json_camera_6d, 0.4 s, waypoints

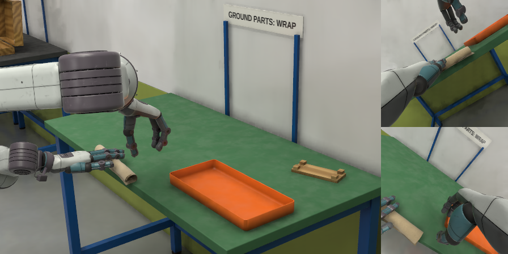R -130 58 1681, 6 94 34, 81 -24 53, 54, tips 21 21 154, 34 95 154, 9 95 155. L -301 185 1834, 44 72 53, -72 64 -28, 36, tips 72 -128 92, 38 -178 118, 6 -190 125. Base. Camera 1536, -4 -94 -34
{"right": {"position": [-0.130, 0.058, 1.681], "rotation": [-0.581, -0.250, 0.774, 0.812, -0.244, 0.531], "gripper": 0.054, "thumb": [0.021, 0.021, 0.154], "index": [0.034, 0.095, 0.154], "middle": [0.009, 0.095, 0.155]}, "left": {"position": [-0.301, 0.185, 1.834], "rotation": [0.538, 0.258, -0.803, -0.718, 0.639, -0.275], "gripper": 0.036, "thumb": [0.072, -0.128, 0.092], "index": [0.038, -0.178, 0.118], "middle": [0.006, -0.190, 0.125]}, "base": [0.000, 0.000, 0.000]}

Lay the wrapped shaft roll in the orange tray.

{"right": {"position": [-0.195, 0.083, 1.735], "rotation": [-0.605, -0.245, 0.757, 0.794, -0.262, 0.549], "gripper": 0.054, "thumb": [0.021, 0.021, 0.154], "index": [0.034, 0.095, 0.155], "middle": [0.009, 0.094, 0.154]}, "left": {"position": [-0.303, 0.189, 1.835], "rotation": [0.538, 0.261, -0.802, -0.724, 0.629, -0.281], "gripper": 0.033, "thumb": [0.072, -0.128, 0.092], "index": [0.037, -0.171, 0.125], "middle": [0.006, -0.190, 0.125]}, "base": [0.000, 0.000, 0.000]}
